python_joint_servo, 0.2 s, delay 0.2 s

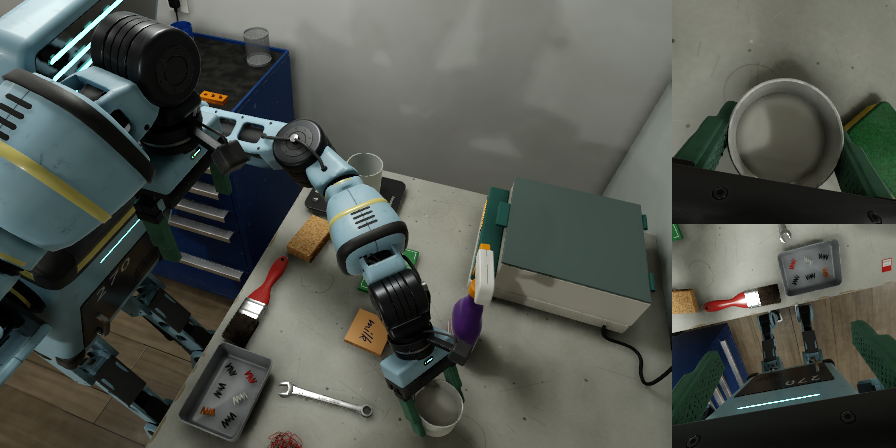R joints 162 19 -85 86 -45 110 -102, 360 -61 393, 0 0 -100, 0 -100 0, 110. L joints 126 -2 -115 50 104 -43 19, 715 -60 74, 49 -34 -80, -56 -83 1, 75. Torso joints 425. Camera 655 -368 808, -23 63 -74, 94 35 0
right.servo_j([2.821, 0.331, -1.492, 1.504, -0.779, 1.911, -1.788])
right.gripper.move(0.110)
left.servo_j([2.194, -0.033, -2.005, 0.874, 1.819, -0.755, 0.329])
left.gripper.move(0.075)
torso.move(0.425)

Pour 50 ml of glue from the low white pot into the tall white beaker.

left.servo_j([2.208, -0.023, -1.998, 0.890, 1.819, -0.764, 0.335])
left.gripper.move(0.065)
